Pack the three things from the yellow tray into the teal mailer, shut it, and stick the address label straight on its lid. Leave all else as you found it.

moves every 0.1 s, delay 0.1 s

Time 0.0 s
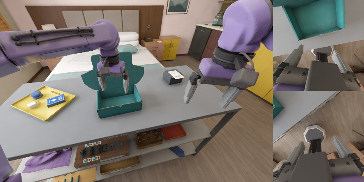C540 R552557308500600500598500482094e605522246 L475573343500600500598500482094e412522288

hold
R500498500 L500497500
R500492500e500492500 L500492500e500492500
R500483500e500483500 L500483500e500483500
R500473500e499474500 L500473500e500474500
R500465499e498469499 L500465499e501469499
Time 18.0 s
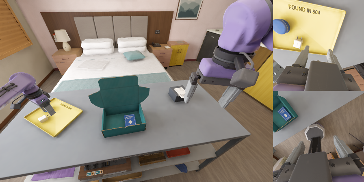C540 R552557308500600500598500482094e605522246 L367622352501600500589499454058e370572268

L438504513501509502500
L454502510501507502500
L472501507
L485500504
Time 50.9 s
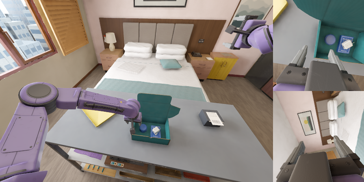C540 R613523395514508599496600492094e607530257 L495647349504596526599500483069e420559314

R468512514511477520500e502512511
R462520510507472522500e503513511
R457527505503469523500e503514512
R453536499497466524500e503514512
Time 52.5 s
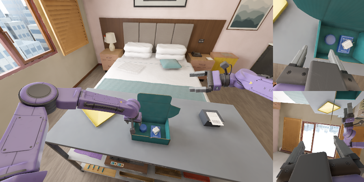C540 R573583370413535534475528407094e610546269 L495647349504596526599500483069e420559314

R505535466475491495500e501509504
R505525475482494496500
R503516484489496497500
R502508491
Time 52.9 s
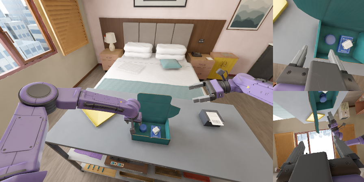C540 R575594360412546515484503401094e610549271 L495647349504596526599500483069e420558314

hold
hold
R500500499499500500500
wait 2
R495502502500500500460 L498506499500499500497
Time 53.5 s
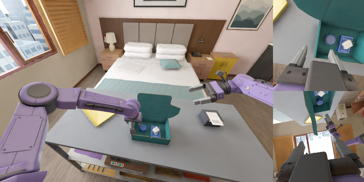C540 R575596358413547513486500401094e610549271 L495647349504596526599500483069e420558314

R490505505500500500460 L496511499
R479511511500500500464 L495517498500498500497
R470516516 L494518498500498500500
R463520519 L496514499500498500497
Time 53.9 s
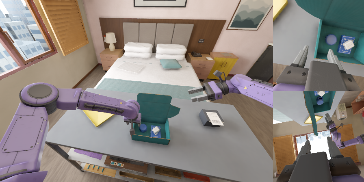C540 R573597359413547513486500401045e609550272 L495650349504596526599500484063e420559315

R461521520
R467518517500500500500 L499503499500499500497
R475514512 L500501499500500500500
R485508507 L500500499500500500497
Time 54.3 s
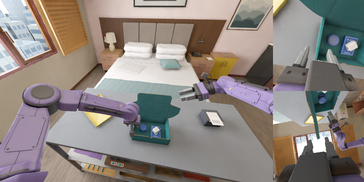C540 R562603365413547512486499401040e604553278 L494653349504597526599500486057e420561315

hold
L500500500500500500497
hold
L500500500500500500497
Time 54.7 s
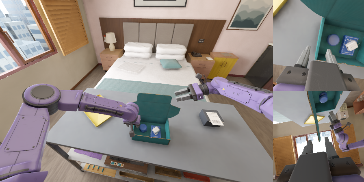C540 R558605367413547512486500401040e602554280 L494653348504597526599500486051e420561315

hold
L500499500500500500497
hold
L500500500500500500497
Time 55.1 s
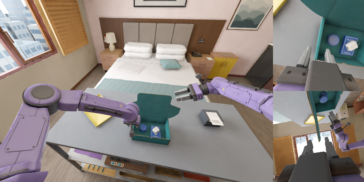C540 R558605367413547512486500401040e602554280 L494653349504597526599500486045e420561315

R498501500 L500503500
R495503501 L500508500
R489506502 L500515500e503511503
R483509502 L499522500
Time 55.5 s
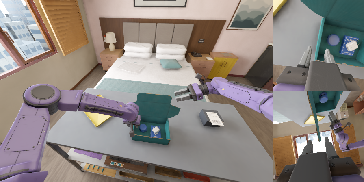C540 R558605367413547512486500401040e601554280 L494654349504597526599500486042e420561315

R479511503 L499527500
R478512503 L499529500500500500497
R481511502 L500525500500501500497
R486508501 L500519499
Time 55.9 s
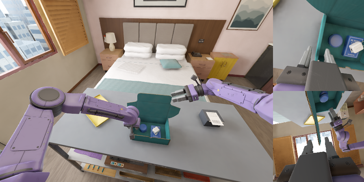C540 R553608368413547512486500401040e600554282 L494661349504597526599500486039e422565316

R492505501501500500500 L500511500
L500506499500500500500
R498500500
R499499500500500500497 L500501500500500500497
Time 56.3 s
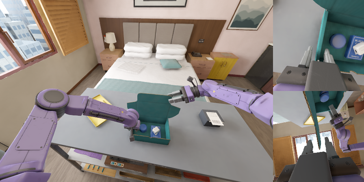C540 R549610368413547512486500401040e598555283 L493666349504597526599500485039e423568317

R499499500500500500497 L500500500
R500500500500500500497 L500500500500500500497
hold
R500500500500500500497 L500499500500500500497
